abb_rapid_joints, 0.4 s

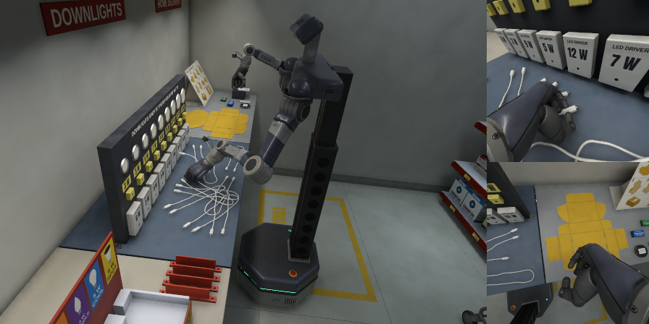R joints 92 88 -68 101 97 -100 54, 357 -387 302, -27 51 -82, 69 -49 -53, 10, tips 17 29 106, 18 65 108, 6 43 75, -10 41 66, -21 39 59. L joints 51 46 -109 92 -2 -69 128, 525 166 5, 36 -29 -88, -63 -78 0, 0, tips 18 -35 105, 19 -57 107, 7 -44 70, -10 -40 62, -21 -40 56. Torso joints 643. Base. Camera 227 1400 850, 3 -86 -50, -99 -8 8
T_ROB_R: MoveAbsJ [92.3,88.3,-67.8,101.0,97.2,-99.6,53.9], vmax, fine, tool0;
T_ROB_R: g_MoveTo 9.6;
T_ROB_R: Set_thumb [17.3,29.4,106.1];
T_ROB_R: Set_index [17.7,64.9,107.6];
T_ROB_R: Set_middle [6.1,43.1,74.6];
T_ROB_R: Set_ring [-9.6,40.6,65.9];
T_ROB_R: Set_little [-21.1,39.0,59.4];
T_ROB_L: MoveAbsJ [51.5,46.2,-109.3,92.3,-2.2,-69.4,128.3], vmax, fine, tool0;
T_ROB_L: g_MoveTo 0.0;
T_ROB_L: Set_thumb [18.1,-35.4,105.3];
T_ROB_L: Set_index [18.6,-57.0,107.1];
T_ROB_L: Set_middle [6.7,-43.9,70.0];
T_ROB_L: Set_ring [-9.9,-40.0,62.4];
T_ROB_L: Set_little [-20.9,-39.5,55.9];
Set_torso [643.4];
Set_base [0.0,0.0,0.0];

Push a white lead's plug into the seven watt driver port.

T_ROB_R: MoveAbsJ [92.2,88.4,-67.7,100.9,97.2,-99.6,53.9], vmax, fine, tool0;
T_ROB_R: g_MoveTo 9.4;
T_ROB_R: Set_thumb [17.5,29.9,105.6];
T_ROB_R: Set_index [17.1,64.7,107.9];
T_ROB_R: Set_middle [6.0,43.2,74.2];
T_ROB_R: Set_ring [-10.2,40.5,65.5];
T_ROB_R: Set_little [-20.8,39.0,59.4];
T_ROB_L: MoveAbsJ [46.9,47.4,-100.0,96.3,5.9,-79.0,127.6], vmax, fine, tool0;
T_ROB_L: g_MoveTo 0.1;
T_ROB_L: Set_thumb [19.1,-46.4,99.7];
T_ROB_L: Set_index [20.6,-45.0,100.9];
T_ROB_L: Set_middle [6.7,-43.9,64.9];
T_ROB_L: Set_ring [-9.9,-40.5,58.2];
T_ROB_L: Set_little [-20.8,-40.0,52.7];
